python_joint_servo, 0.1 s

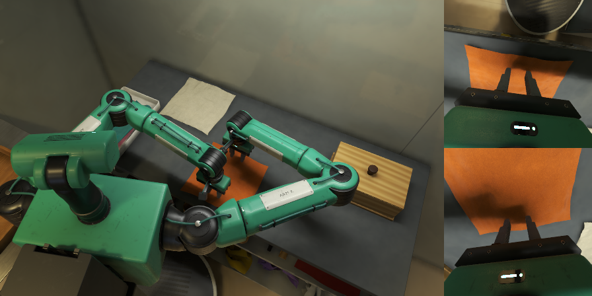R joints 96 65 -104 123 -93 81 -101, 471 -307 41, 0 1 -100, 36 93 1, 34. L joints 90 -19 -96 96 89 -84 94, 306 -243 43, -1 0 -100, 36 93 -1, 32. Torso joints 535. Base. Camera -203 -361 1132, 54 9 -84, 16 -99 -1
right.servo_j([1.668, 1.136, -1.812, 2.148, -1.624, 1.414, -1.762])
right.gripper.move(0.034)
left.servo_j([1.563, -0.329, -1.675, 1.678, 1.557, -1.462, 1.635])
left.gripper.move(0.032)
torso.move(0.535)
base.move(0.000, 0.000, 0.000)

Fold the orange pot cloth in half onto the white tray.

right.servo_j([1.667, 1.131, -1.811, 2.147, -1.624, 1.414, -1.759])
left.servo_j([1.563, -0.325, -1.675, 1.681, 1.557, -1.462, 1.635])
